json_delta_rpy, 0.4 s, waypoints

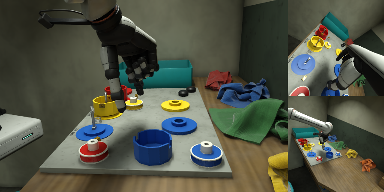R 642 84 925, 13 2 -99, -6 100 2, 65, tips 21 7 177, 21 125 178, 9 62 105, -14 57 94, -30 56 84. Base. Camera 898 -397 1095, -40 87 -30, 92 40 -5

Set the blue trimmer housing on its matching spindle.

{"arm": {"position": {"x": 83.2, "y": -72.3, "z": -39.0}, "rotation": {"roll": -1.3, "pitch": 7.8, "yaw": -7.6}, "thumb": {"thumb_x": 0.1, "thumb_y": 0.1, "thumb_z": 0.0}, "index": {"index_x": 0.0, "index_y": 0.2, "index_z": 0.0}, "middle": {"middle_x": -0.8, "middle_y": 0.3, "middle_z": -0.5}, "ring": {"ring_x": -0.1, "ring_y": 0.1, "ring_z": -0.2}, "little": {"little_x": 0.6, "little_y": -0.4, "little_z": 0.3}}, "base": {"forward": 0.1, "left": 0.1, "turn_left": 0.0}}
